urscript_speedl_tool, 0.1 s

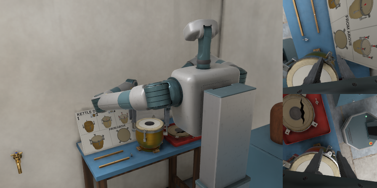R 151 746 1554, 0 100 0, 7 0 -100, 46. L -82 747 1624, 0 100 0, -44 0 90, 46. Base. Camera 950, -1 33 95, 100 3 0

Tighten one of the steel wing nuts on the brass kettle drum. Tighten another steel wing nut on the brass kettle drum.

speedl(in_tool([0.000, 0.000, 0.000, 0.00, 0.00, 0.00]), a=5) # right
rq_move(164) # right
speedl(in_tool([0.000, 0.000, 0.000, 0.00, 0.00, 0.00]), a=5) # left
rq_move(164) # left
set_base([0.000, 0.000, 0.00])
